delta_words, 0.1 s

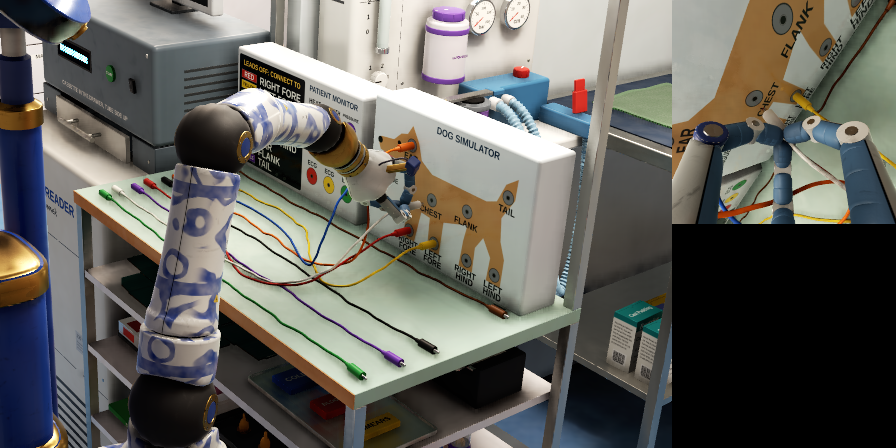R 151 718 1718, 60 67 43, -54 74 -40, 3, tips 0 -10 132, 9 4 134, -9 4 134. Base. Camera 842, 2 40 92, 100 -5 0

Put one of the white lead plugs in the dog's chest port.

R right 7 down 1 away 4 ccw 1 close 3t500500500i497500499m503500499 B500500500
